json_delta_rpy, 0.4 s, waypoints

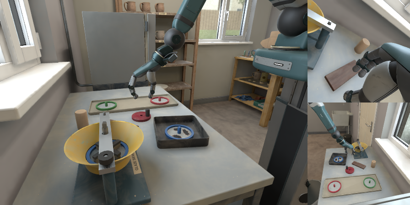R 620 70 988, 2 8 -100, 100 -1 2, 40, tips 15 19 124, 24 75 126, 6 74 125. Camera 564 688 1198, 2 -93 -36, -100 -2 -1

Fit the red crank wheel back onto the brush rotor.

{"arm": {"position": {"x": -11.8, "y": -93.3, "z": -51.4}, "rotation": {"roll": -4.5, "pitch": 0.9, "yaw": -3.5}, "thumb": {"thumb_x": 0.0, "thumb_y": -0.1, "thumb_z": 0.0}, "index": {"index_x": -0.3, "index_y": 0.7, "index_z": 0.0}, "middle": {"middle_x": 0.1, "middle_y": 0.4, "middle_z": 0.0}}}
